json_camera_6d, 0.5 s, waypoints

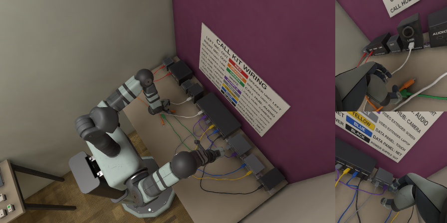R 261 218 1203, 5 20 98, 96 -27 1, 12, tips 12 22 104, 12 57 105, 6 37 62, -8 34 55. L 11 -26 1512, 39 43 82, -16 90 -39, 13, tips 14 -21 90, 14 -58 91, 5 -36 63, -8 -34 56. Base. Camera 1411, -9 -42 -91
{"right": {"position": [0.261, 0.218, 1.203], "rotation": [-0.263, -0.942, 0.209, 0.964, -0.266, 0.011], "gripper": 0.012, "thumb": [0.012, 0.022, 0.104], "index": [0.012, 0.057, 0.105], "middle": [0.006, 0.037, 0.062], "ring": [-0.008, 0.034, 0.055]}, "left": {"position": [0.011, -0.026, 1.512], "rotation": [0.907, -0.019, -0.421, -0.164, 0.904, -0.394], "gripper": 0.013, "thumb": [0.014, -0.021, 0.090], "index": [0.014, -0.058, 0.091], "middle": [0.005, -0.036, 0.063], "ring": [-0.008, -0.034, 0.056]}, "base": [0.000, 0.000, 0.000]}

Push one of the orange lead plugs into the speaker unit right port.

{"right": {"position": [0.261, 0.218, 1.203], "rotation": [-0.262, -0.942, 0.209, 0.964, -0.265, 0.011], "gripper": 0.013, "thumb": [0.012, 0.022, 0.104], "index": [0.012, 0.057, 0.105], "middle": [0.005, 0.037, 0.061], "ring": [-0.008, 0.034, 0.055]}, "left": {"position": [0.033, -0.012, 1.532], "rotation": [0.935, 0.016, -0.353, -0.163, 0.906, -0.391], "gripper": 0.010, "thumb": [0.014, -0.025, 0.089], "index": [0.014, -0.054, 0.090], "middle": [0.005, -0.036, 0.061], "ring": [-0.009, -0.034, 0.055]}, "base": [0.000, 0.000, 0.000]}
